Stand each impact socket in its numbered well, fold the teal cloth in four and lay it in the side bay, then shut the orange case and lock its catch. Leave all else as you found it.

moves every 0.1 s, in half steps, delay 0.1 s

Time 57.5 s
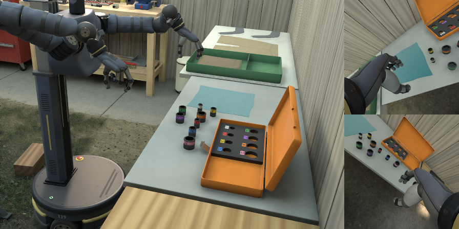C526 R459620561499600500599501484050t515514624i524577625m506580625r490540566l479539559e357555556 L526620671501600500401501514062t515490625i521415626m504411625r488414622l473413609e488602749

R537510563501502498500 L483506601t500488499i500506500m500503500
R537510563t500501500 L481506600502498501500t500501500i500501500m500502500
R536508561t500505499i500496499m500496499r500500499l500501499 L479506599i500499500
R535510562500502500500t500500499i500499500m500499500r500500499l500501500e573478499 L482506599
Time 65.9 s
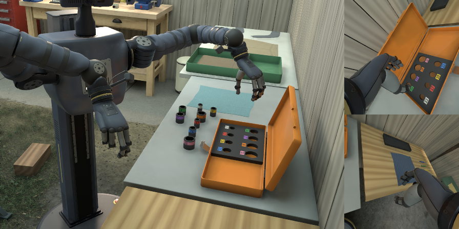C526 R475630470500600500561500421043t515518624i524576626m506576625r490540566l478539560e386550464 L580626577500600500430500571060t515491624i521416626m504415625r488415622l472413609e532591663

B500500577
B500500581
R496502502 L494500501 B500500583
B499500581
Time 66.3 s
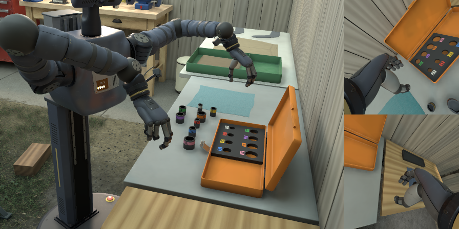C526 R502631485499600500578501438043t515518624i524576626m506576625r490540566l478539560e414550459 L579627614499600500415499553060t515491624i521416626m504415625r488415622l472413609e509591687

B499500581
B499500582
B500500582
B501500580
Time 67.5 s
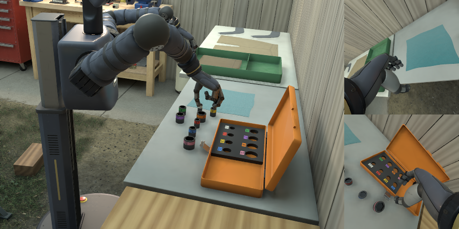C526 R541630554500600500600500499043t515518624i524576626m506576625r490540566l478539560e492550483 L523626702500600500401500489060t515491624i521416626m504415625r488415622l472413609e421591719

B500500538
R501500496 B500500531
L502500497 B500500524
B500500517
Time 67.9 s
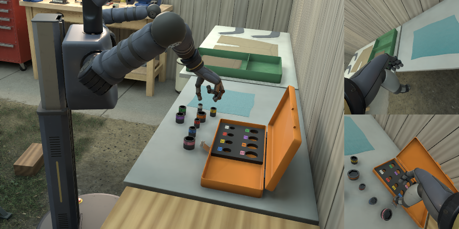C526 R543630568500600500599500511043t515518624i524576626m506576625r490540566l478539560e503550492 L507626714500600500403500477060t515491624i521416626m504415625r488415622l472413609e405591718

R499500497500502500500 L501500498500502500500 B500500510
hold
hold
R496500495
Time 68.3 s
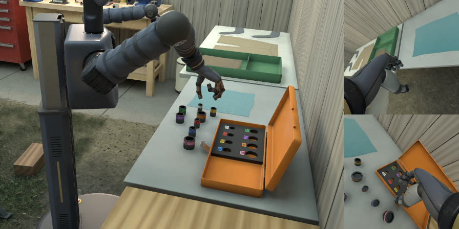C526 R543630573500600500599500513043t515518624i524576626m506576625r490540566l478539560e506550495 L504627717500600499403500475060t515491624i521416626m504415625r488415622l472413609e400591717

hold
hold
hold
hold
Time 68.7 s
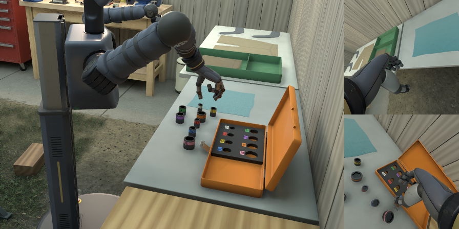C526 R544630572500600500599500513043t515518624i524576626m506576625r490540566l478539560e506550495 L504626717500600500403500474060t515491624i521416626m504415625r488415622l472413609e400591717

R498500496
R502498487498500499500
R507496476497502498500
R511492466497504498500e486494486
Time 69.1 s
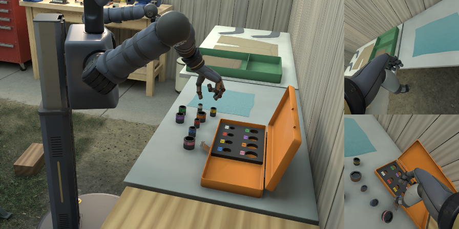C526 R544629571501600499599500513043t515518624i524576626m506576625r490540566l478539560e506550494 L503626717500600500403500474060t515491624i521416626m504415625r488415622l472413609e400591717

R515488457495504497500e477490480
R516486443492504497500e472490474
R517484432491506496500e466492468
R515482423491506496500e462494463
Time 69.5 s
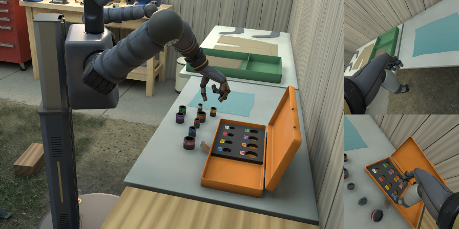C526 R548627560502600494600498510043t515518624i524576626m506576625r490540566l478539560e500548489 L503626717500600499403500474060t515491624i521416626m504415625r488415622l472413609e400591717

R512482417491506499500e456496458
R510482410493508500500e451500455
R505484407493508500500e447504453
R497486404493506503500e446510452
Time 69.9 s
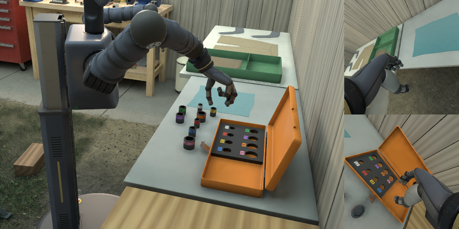C526 R551623541503599488600498504043t515518624i524576626m506576625r490540566l478539560e490547479 L503626717500600499403500474060t515491624i521416626m504415625r488415622l472413609e400591717

R491492405495504504500e444518450
R485500411499502504500e444526450
R480508419503500507500e446534452
R477516429503496509500e452544453
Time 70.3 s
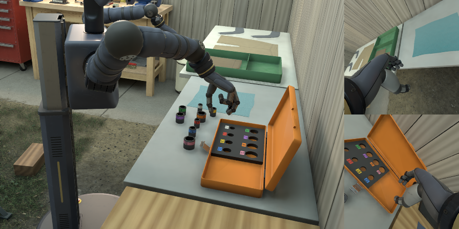C526 R549621521499599487600501502043t515518624i524576626m506576625r490540566l478539560e476552466 L503626717500600499403500475060t515491624i521416626m504415625r488415622l472413609e400591717

R474524442503492509500e460550459
R471530457506488509500e463558458
R473536472511482509500e471564464
R475542488512478508500e481568471
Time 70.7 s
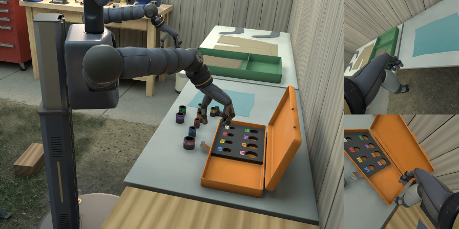C526 R543627510493599492599508511043t515518624i524576626m506576625r490540566l478539560e465565455 L503626717500600499403500475060t515491624i521416626m504415625r488415622l472413609e400591717

R476544503512474508500e493574474
R477544520513470506500e504578479
R478542533511466505500e514576486
R480538544511462502500e524576492
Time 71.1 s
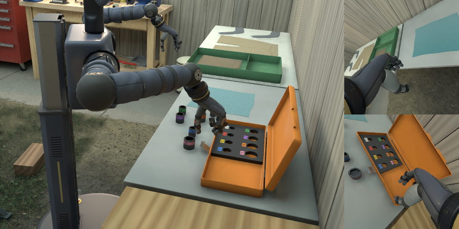C526 R538636513489599500594511532043t515518624i524576626m506576625r490540566l478539560e461580449 L503626717500600500403500475060t515491624i521416626m504415625r488415622l472413609e400591717

R482534555512458501500e534578496
R485528562510458499500e541570503
R485522565507458497500e544562506
R484518564506458494500e548554511
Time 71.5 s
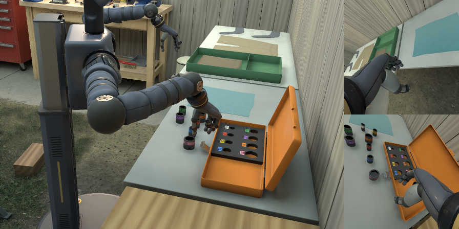C526 R535643526488599503579508561043t515518624i524576626m506576625r490540566l478539560e467594448 L503626717500600500403500474060t515491624i521416626m504415625r488415622l472413609e400591717

R485514562506458494500e548540515 Le507496500
R484510559504458493500e551530517
R485506555503462492500e548524518
R483506551501466491500e542518516
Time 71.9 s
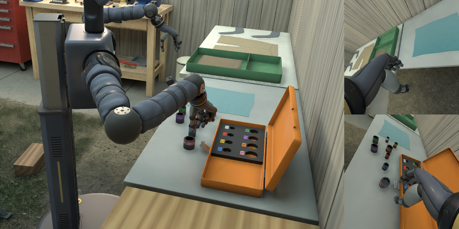C526 R532646540492600503555502583043t515518624i524576626m506576625r490540566l478539560e477603451 L503626717500600500403500474060t515491624i521416626m504415625r488415622l472413609e399591717

R483504544500468493500e541508518
R485504536500472493500e535508516
R488504528499476494500e530506513
R488504521498480496500e527500513
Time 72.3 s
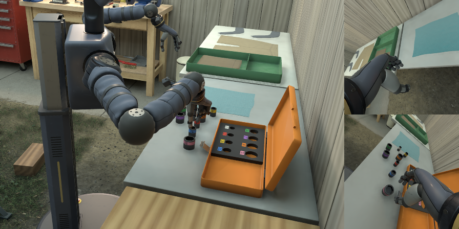C526 R529647550497600501535500594043t515518624i524576626m506576625r490540566l478539560e485605455 L503626717500600500403500474060t515491624i521416626m504415625r488415622l472413609e400591717

R492502516498486496500
R493502510499490497500
R495502504
hold
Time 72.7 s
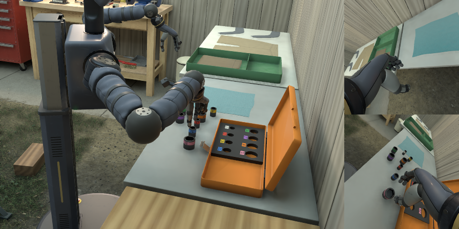C526 R528647553499600500525500597043t515518624i524576626m506576625r490540566l478539560e490605457 L503626717500600500403500474060t515491624i521416626m504415625r488415622l472413609e400591717

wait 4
R497502498
hold
hold
hold
R498516499499498497500t500493500i500507499m500507500
R499532497
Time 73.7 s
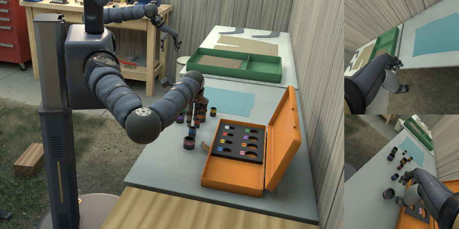C526 R528647553499600500525500597043t515518624i524576626m506576625r490540566l478539560e489605457 L503626717500600500403500474060t515491624i521416626m504415625r488415622l472413609e400591717

R498544499i500506500
R498548499
R498542499
R498532499
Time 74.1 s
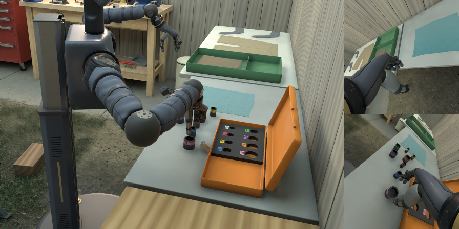C526 R528656553500600500524500597056t515512624i524583626m506583625r490540566l478539560e489608457 L503626717500600500403500474060t515491624i521416626m504415625r488415622l472413609e400591717

R497518498
hold
hold
hold
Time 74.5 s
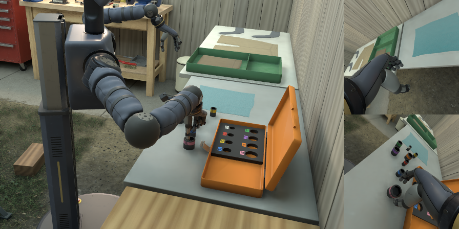C526 R527660553500600500524500597057t515511624i524583626m506583625r490540566l478539560e489609457 L503626717500600500403500474060t515491624i521416626m504415625r488415622l472413609e400591717

R499516497
R501530496
R501534496
R499532497
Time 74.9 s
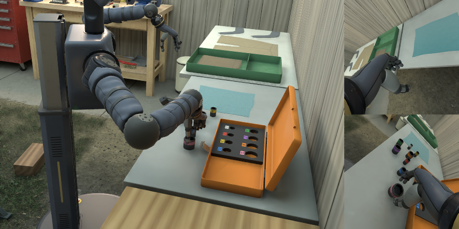C526 R528664553500600500524500597057t515511624i524583626m506583625r490540566l478539560e488610457 L503626717500600500403500474060t515491624i521416626m504415625r488415622l472413609e400591717

R498520499
hold
hold
Rt500505500i500496500m500496500
Rt500513500i500488500m500488500
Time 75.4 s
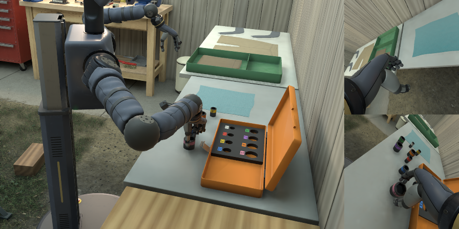C526 R528668552500600500524500597057t515511624i524583626m506583625r490540566l478539560e488611457 L503626717500600500403500474060t515491624i521416626m504415625r488415622l472413609e400591717

Rm500488500
Rt500510500i500489500m500489500
Rt500503499i500498499m500499499
Rt501513497i499495498m500496497r500500497l501500498
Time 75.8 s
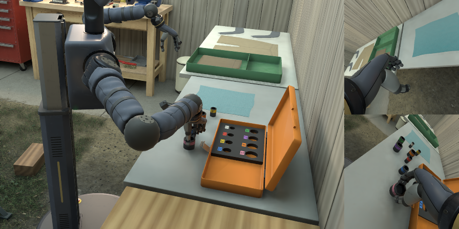C526 R528668553501600500524500597039t515519625i524573626m506573626r490540566l478539560e489611457 L503626717500600500403500474060t515491624i521416626m504415625r488415622l472413609e400591717

Rt502522494i499491497m500493496
Rm500491497r500500497l501500497
R498496499t502522495i499487498m500488497r500500497
R498474499l501500498
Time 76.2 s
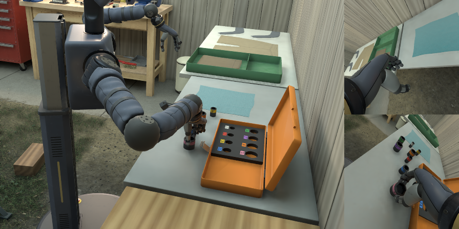C526 R528668552500600500524500597038t515521624i524574625m506574625r490540563l479539557e489611457 L503626717500600500403500474060t515491624i521416626m504415625r488415622l472413609e400591717

R501450498r500500497l500500498
R511432495500502500500m500489497l500500498
R523426494500508500500r500501497l500500498
R536450490500520500500e511486505
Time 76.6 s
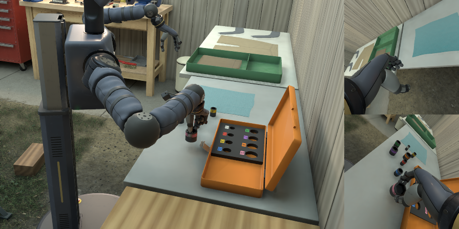C526 R530657552500600500526500597037t515521624i525573626m506573625r490540560l479540554e489609457 L503626717500600500403500474060t515491624i521416626m504415625r488415622l472413609e400591717

R545480487500530500500r500501497l500501498e509492504
R556496485500536500500e513496506
R564500483500538500500e516504508
R569498484501536498500r500501499l500501499
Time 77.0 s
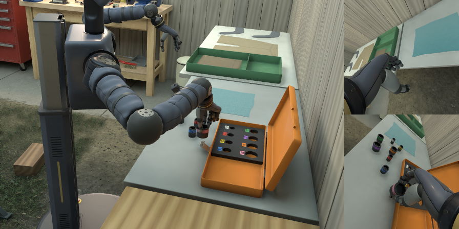C526 R541652549500600500548500588038t515521624i525573626m507573625r490541557l478540552e490606458 L503626717500600500403500474060t515491624i521416626m504415625r488415622l472413609e400591717

R567498482501536498500
R568498481498538499500
R567498482498538499500r499501499l500501499
R567498482501536498500
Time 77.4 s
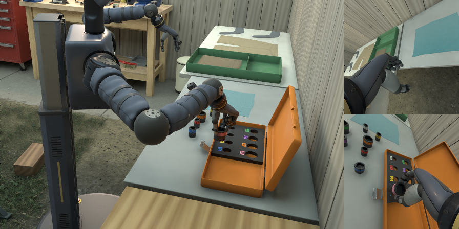C526 R555652546500600500568500573037t515521624i525573626m507573625r490542556l478541551e495608461 L503626717500600500403500474060t515491624i521416626m504415625r488415622l472413609e400591717

R567498482501536498500
R566498481498536499500
R564498483498536499500
R559498484499536497500
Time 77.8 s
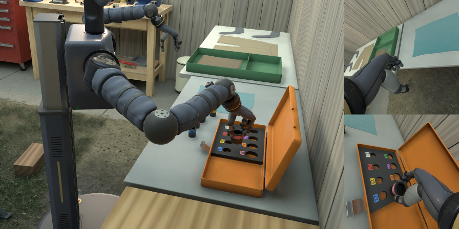C526 R573653541500600499587501549037t515521624i525573626m507573625r490543556l478542551e500610465 L503626717500600500403500474060t515491624i521416626m504415625r488415622l472413609e400591717

R549500487499534497500
R538510490500524500500e523504523
R528522490500512500500e514502514
R516534494
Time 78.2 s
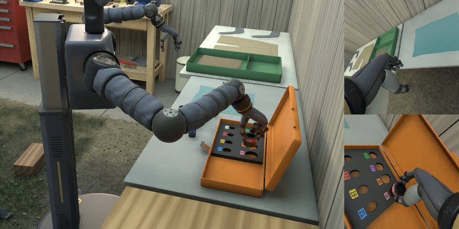C526 R583655539499600500596501529037t515521624i525573626m507573625r490543556l478542551e506611470 L504626717500600500403500474060t515491624i521416626m504415625r488415622l472413609e400591717

R504536498501502498500
R498524499
hold
hold
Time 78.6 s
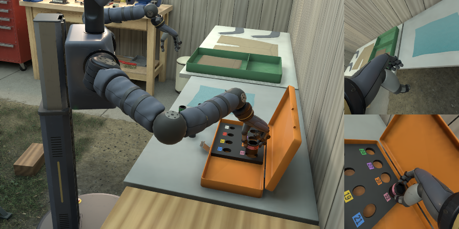C526 R585661538500600500596500527037t515521624i525573626m507573625r490543556l478542551e506613471 L504626717500600500403500474060t515491624i521416626m504415625r488415622l472413609e400591717

hold
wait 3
R496496499
hold
hold
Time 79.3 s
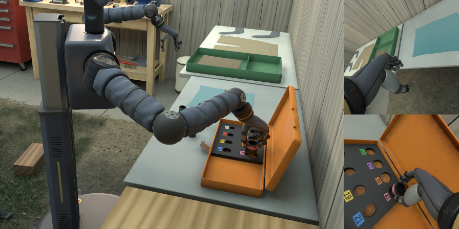C526 R585661538500600500596500527037t515521624i525573626m507573625r490543556l478542551e506613471 L504626717500600500403500474060t515491624i521416626m504415625r488415622l472413609e400591717

Rt503523494i498488497r500501500
hold
R498498499
R502502497
R503508495502500501500
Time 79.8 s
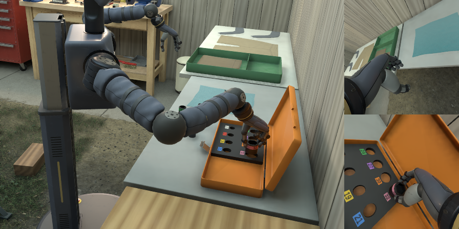C526 R585661538500600500596500527037t516521624i524573625m507573625r490543556l478542551e506613471 L504626717500600500403500474060t515491624i521416626m504415625r488415622l472413609e400591717

R501514496
R498518499
R497518501
R497514498
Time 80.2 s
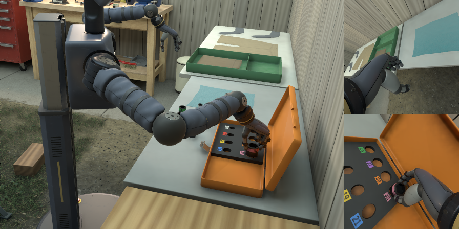C526 R586664538499600501596500527037t516521624i524573625m507573625r490543556l478542551e506614471 L504626717500600500403500474060t515491624i521416626m504415625r488415622l472413609e400591717

R497508498
hold
hold
hold
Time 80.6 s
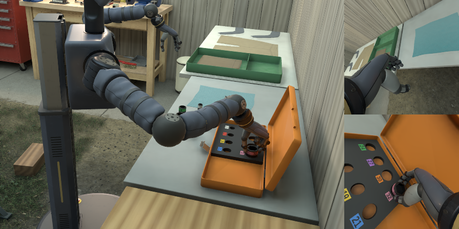C526 R586666538499600501596500527037t516521624i524573625m507573625r490543556l478542551e506615471 L504626717500600500403500474060t515491624i521416626m504415625r488415622l472413609e400591717

R498498499t501512498i499494499m500495499
Rt499500500i500499500m500499500
Rt500498500i500501500m500501500
Rt500498500i500503500m500503500
Rt500497500i500504500m500504500
Ri500504500m500504500
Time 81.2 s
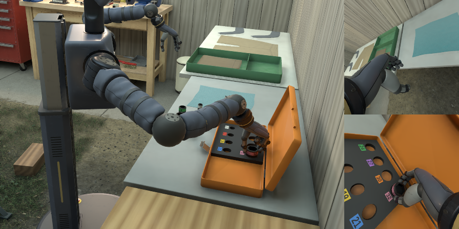C526 R586666538500600501596500527042t516518624i524575626m507575625r490543556l478542551e506615471 L503626717500600500403500474060t515491624i521416626m504415625r488415622l472413609e400591717

Rt500497500m500502500
Rt500499500r500499502l500499501
R497488498r500498506l500498503
R496464499t499500500r500498504l501498505
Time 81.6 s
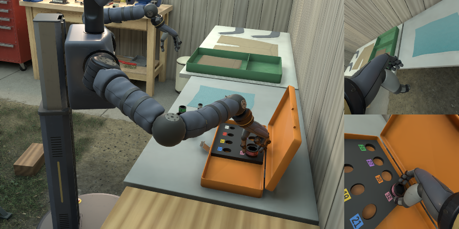C526 R586666538500600501596500527048t516515625i524578626m507578625r490543556l478542551e506615471 L503626717500600500403500474060t515491624i521416626m504415625r488415622l472413609e400591717

R486450507500504500500t499504500i499498500m500498500r500498508l501498508
R465452520500510500500t500509499i499496499m500496499r500499504l501499505
R442466536499520502500t500503500i499498500m500498500r500499505l501499504
R424486552499528502500t500499500i500499500r500500502
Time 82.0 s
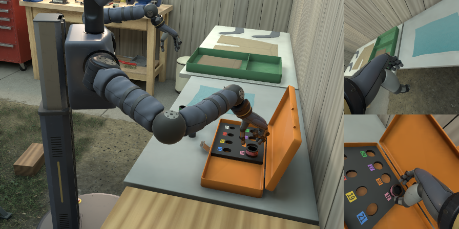C526 R584658539500600501597500525046t515517625i524578625m507577625r490540563l478539557e506612471 L503626717500600500403500474060t515491624i521416626m504415625r488415622l472413609e400591717

R414500560500532500500e524506528
R411504561500532500500t500498500
R411504561500532500500
R408506561499532502500
